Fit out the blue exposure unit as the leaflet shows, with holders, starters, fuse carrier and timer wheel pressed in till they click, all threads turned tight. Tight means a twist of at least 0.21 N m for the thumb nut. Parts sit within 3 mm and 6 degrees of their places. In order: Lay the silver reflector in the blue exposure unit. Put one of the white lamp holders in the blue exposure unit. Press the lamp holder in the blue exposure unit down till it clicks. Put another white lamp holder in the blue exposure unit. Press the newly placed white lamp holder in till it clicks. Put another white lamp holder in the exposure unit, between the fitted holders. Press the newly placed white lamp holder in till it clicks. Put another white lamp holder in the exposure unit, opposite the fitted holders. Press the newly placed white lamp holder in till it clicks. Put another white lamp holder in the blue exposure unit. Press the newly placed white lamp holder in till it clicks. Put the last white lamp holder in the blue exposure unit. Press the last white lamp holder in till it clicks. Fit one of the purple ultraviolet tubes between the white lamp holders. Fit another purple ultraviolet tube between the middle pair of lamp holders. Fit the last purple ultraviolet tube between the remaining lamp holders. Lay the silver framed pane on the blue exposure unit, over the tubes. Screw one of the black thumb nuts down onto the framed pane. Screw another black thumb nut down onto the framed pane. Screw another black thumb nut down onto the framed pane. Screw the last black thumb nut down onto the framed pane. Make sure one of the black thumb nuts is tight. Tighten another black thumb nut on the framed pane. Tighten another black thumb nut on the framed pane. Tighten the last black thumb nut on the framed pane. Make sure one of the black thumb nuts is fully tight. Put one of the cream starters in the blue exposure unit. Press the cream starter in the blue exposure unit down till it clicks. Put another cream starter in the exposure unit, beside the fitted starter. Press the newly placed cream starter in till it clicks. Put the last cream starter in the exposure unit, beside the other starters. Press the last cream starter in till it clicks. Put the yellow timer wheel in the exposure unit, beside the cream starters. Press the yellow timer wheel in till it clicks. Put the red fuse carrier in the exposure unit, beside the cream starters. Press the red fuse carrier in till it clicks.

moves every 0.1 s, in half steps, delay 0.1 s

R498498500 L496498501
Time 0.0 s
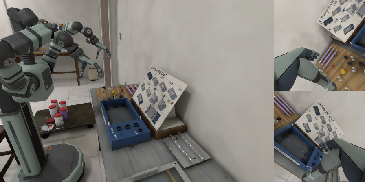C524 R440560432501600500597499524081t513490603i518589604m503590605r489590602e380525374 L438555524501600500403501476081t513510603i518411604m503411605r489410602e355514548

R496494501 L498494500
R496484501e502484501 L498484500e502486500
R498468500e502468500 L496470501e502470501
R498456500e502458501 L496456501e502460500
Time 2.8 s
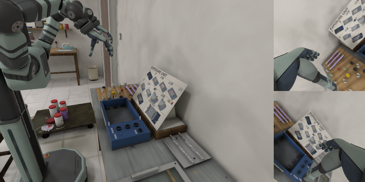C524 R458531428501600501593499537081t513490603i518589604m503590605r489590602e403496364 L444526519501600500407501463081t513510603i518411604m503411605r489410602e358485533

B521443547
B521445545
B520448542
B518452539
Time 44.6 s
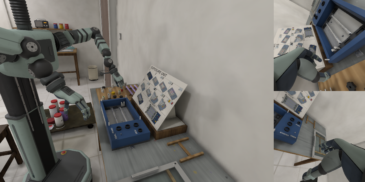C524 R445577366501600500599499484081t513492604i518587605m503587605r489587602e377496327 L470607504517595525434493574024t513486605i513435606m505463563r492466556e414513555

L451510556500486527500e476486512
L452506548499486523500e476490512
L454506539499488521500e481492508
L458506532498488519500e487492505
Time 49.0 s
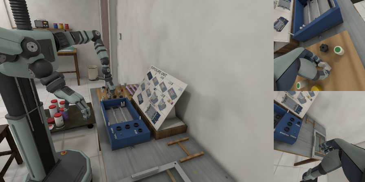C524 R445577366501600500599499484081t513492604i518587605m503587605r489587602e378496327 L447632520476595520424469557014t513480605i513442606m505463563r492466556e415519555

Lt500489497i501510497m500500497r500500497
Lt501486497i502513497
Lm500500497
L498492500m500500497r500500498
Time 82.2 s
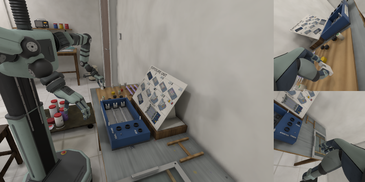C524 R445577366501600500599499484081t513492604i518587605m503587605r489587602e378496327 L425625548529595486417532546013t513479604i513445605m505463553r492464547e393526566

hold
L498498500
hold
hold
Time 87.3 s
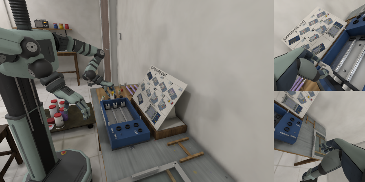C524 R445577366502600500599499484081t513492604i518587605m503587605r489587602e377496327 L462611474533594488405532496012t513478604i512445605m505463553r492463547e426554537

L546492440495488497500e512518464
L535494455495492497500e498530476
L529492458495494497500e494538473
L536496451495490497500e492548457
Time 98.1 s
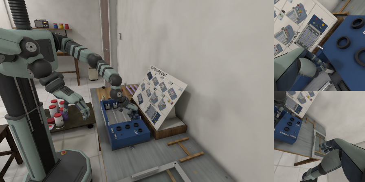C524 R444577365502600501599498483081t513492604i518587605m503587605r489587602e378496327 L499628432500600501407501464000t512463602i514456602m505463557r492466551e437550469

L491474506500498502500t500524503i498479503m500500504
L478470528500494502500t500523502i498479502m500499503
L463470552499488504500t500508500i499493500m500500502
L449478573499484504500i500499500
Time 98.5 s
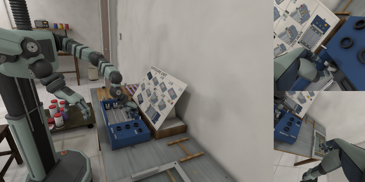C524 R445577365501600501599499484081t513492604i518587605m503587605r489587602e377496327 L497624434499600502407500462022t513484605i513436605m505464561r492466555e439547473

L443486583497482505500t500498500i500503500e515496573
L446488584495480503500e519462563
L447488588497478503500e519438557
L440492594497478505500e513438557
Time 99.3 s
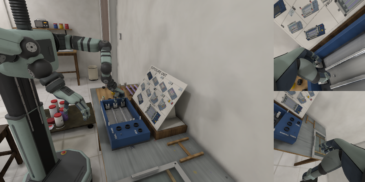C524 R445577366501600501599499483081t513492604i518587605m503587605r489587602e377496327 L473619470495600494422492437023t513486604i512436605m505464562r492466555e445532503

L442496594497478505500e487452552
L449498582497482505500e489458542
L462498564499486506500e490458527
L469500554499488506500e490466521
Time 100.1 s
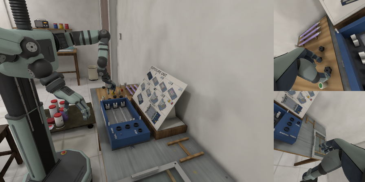C524 R445577365501600501599499483081t513492604i518587605m503587605r489587602e377496327 L454619502489599488442484420023t513486604i512436605m505464562r492466555e440517524

L478498610493478504500e429492603
L486498608494478501500e418500599
L489496605495480497500
L488498607495480497500
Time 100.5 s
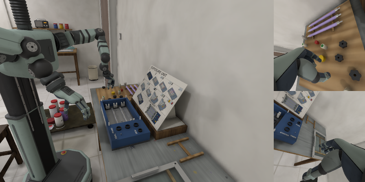C524 R445577366501600500599499484081t513492604i518587605m503587605r489587602e377496327 L449618526490598481456479413023t513486604i512436605m505464562r492466555e424515547

L485498610494478501500
L482498609494478501500
L482500607494480501500
L482504607494480501500
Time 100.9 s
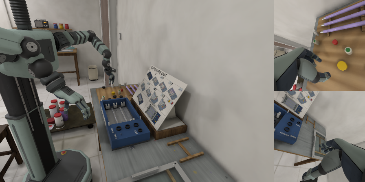C524 R445577366502600500599499484081t513492604i518587605m503587605r489587602e377496327 L446618550493597476471475408023t513486604i512436605m505464562r492466555e401522563

L481508603496478501500e432560516
L481528587496480501500e472524504
L485544559496484501500
L493532532
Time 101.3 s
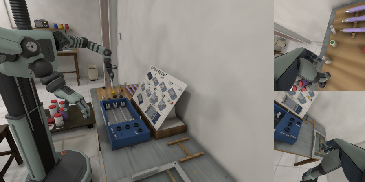C524 R445577366502600500599499483081t513492604i518587605m503587605r489587602e378496327 L442622572496595470487470406023t513486604i512436605m505464562r492466555e386533568

hold
hold
hold
hold
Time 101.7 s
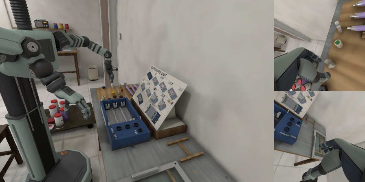C524 R445577366501600500599499484081t513492604i518587605m503587605r489587602e378496327 L442626576497595469490469405023t513486604i512436605m505464562r492466555e388532567

hold
hold
L497496497
hold
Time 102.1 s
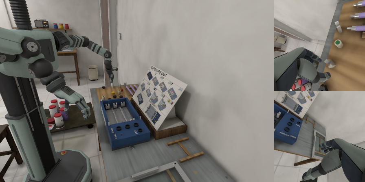C524 R445577366501600500599499483081t513492604i518587605m503587605r489587602e378496327 L442626576497595469490469405023t513486604i512436605m505464562r492466555e388532567

L497498497
hold
hold
L508508500500502500500
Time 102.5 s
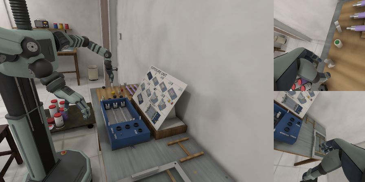C524 R445577366501600500599499484081t513492604i518587605m503587605r489587602e378496327 L442626576497595469490469405023t513486604i512436605m505464562r492466555e388532567

L516520500500504502500
L513526501
L503526497500502500500
L498514499
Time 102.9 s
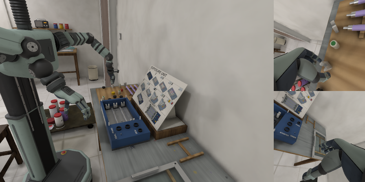C524 R445577366501600500599499483081t513492604i518587605m503587605r489587602e378496327 L445631576495595470488469406023t513486604i512436605m505464562r492466555e399525564

hold
L496498501
hold
hold
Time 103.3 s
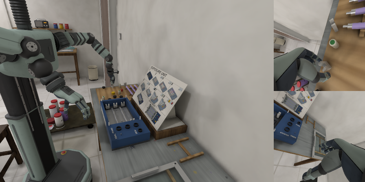C524 R444577366502600500599498483081t513492604i518587605m503587605r489587602e378496327 L444632576496595470488469406023t513486604i512436605m505464562r492466555e401525564

L500498498t500499500i500502500
Lt500496500i500505500
Li500505500
Lt500496500i500505500
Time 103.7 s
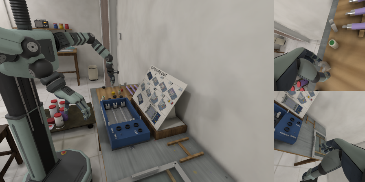C524 R445577366501600500599499484081t513492604i518587605m503587605r489587602e378496327 L445632576496595470488469406020t513484604i512439605m505464562r492466555e401525563

Lt500496500i500505500
Lt500496500i500505500
Lt499496500i500506500
Lt500497499i501505499
Lt500492498i501509497m500500498r500500498
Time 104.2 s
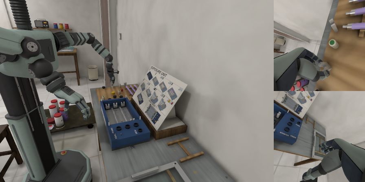C524 R445577366501600500599499483081t513492604i518587605m503587605r489587602e378496327 L444632576496595470488469406015t513481605i512443606m505464562r492466555e401525563

Lt501487497i502512496m500500497
L498492500r500500497
L498482500t501486497i502512497m500500497
L498466500m500500497r500500498
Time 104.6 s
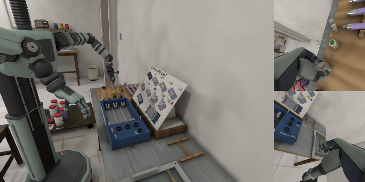C524 R445577366501600500599499483081t513492604i518587605m503587605r489587602e378496327 L445632576496595470488469406013t513480604i513445605m505464560r492466553e401525564

L498456500r500500498
L498468499m500500497r500500498
hold
Lt502488497m500500497r500500498
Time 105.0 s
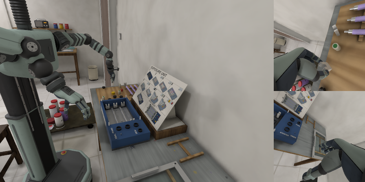C524 R445577366502600500599499484081t513492604i518587605m503587605r489587602e378496327 L445625576496595469488469406013t513479604i513444605m505464557r492466551e393527566

hold
L500496492502502500500t502486496i502515495m500499498r500499498
L507488457501508498500t502482494i503519493r500499498
L514480419499516496500i503520493
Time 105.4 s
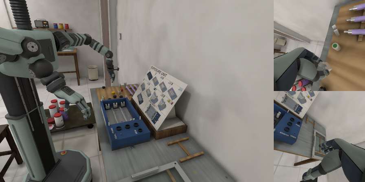C524 R445577366501600500599499483081t513492604i518587605m503587605r489587602e378496327 L445625576495595470487470406012t513479604i513444605m506463554r492466549e393527566

L522476400497518495500t501481494i503520493r500499499
L524476398497518497500
L524478400499520496500
L524478400497520495500
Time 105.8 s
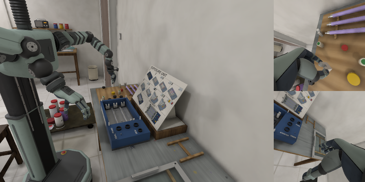C524 R445577366502600500599499483081t513492604i518587605m503587605r489587602e378496327 L450620556495595470474469408012t513478604i513444605m506463553r492464547e401521563

L522478400497520495500
L521478403497518497500
L518480401496518499500
L515482398496520501500e560480447
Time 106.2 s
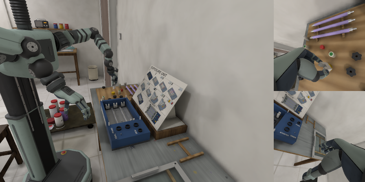C524 R445577366501600500599499484081t513492604i518587605m503587605r489587602e378496327 L456616534494595469460469414012t513478604i512444605m506463553r492464547e414513555

L516482400498520500500e557484444
L518484399498520499500
L518488399495518497500
L516490400495518497500
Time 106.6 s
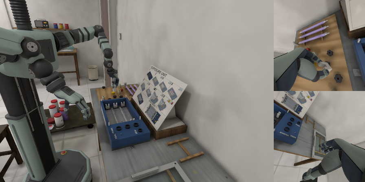C524 R445577366501600500599499483081t513492604i518587605m503587605r489587602e377496327 L460612511489594468447467422012t513478604i512444605m506463553r492464547e427509542

L512492401495520497500
L510496401495520497500
L511498399497518497500
L511500399497518497500e533508422
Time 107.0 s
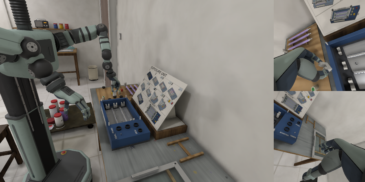C524 R445577366501600500599499483081t513492604i518587605m503587605r489587602e377496327 L463611489486593467435466432012t513478604i512444605m506463553r492464547e436507527

L515496398495518495500e526510428
L519494395492520494500e521508430
L517496396492520494500e517512424
L511498399495518495500e513512423
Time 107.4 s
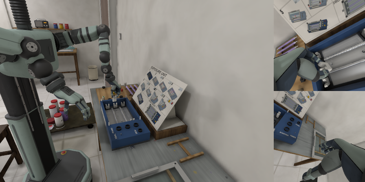C524 R445577366502600500599499483081t513492604i518587605m503587605r489587602e377496327 L467611465485593466425467443012t513478604i512444605m506463553r492464547e443508510

L510498399495518497500e509514424
L510500399496520499500e505516425
L504510403496520501500e501520426
L501522407497520503500e499532426
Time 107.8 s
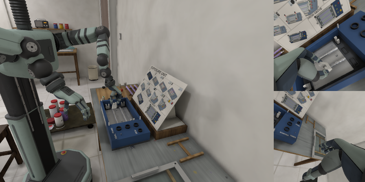C524 R445577366502600500599499483081t513492604i518587605m503587605r489587602e377496327 L470611442481592466417466455012t513478604i512444605m506463553r492464547e445511493

L502544419496520501500e499552434
L504562439496518499500
L501570469496514499500
L500564492496508499500
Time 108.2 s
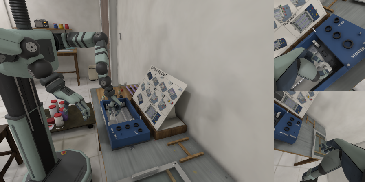C524 R445577365502600501599499483081t513492604i518587605m503587605r489587602e378496327 L471620424475591467412465469012t513478604i512444605m506463553r492464547e444521479

L499538502
hold
L497500503
hold
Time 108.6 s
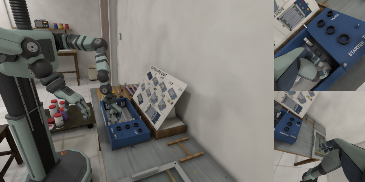C524 R445577366501600500599499484081t513492604i518587605m503587605r489587602e378496327 L471629423474591466411464473012t513478604i512444605m506463553r492464547e444527477

hold
hold
L499500504
L499500506
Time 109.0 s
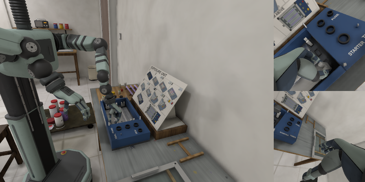C524 R445577366502600501599499483081t513492604i518587605m503587605r489587602e378496327 L471629423474591466411465473012t513478604i512444605m506463553r492464547e444528477

hold
hold
hold
L504498499507502494500
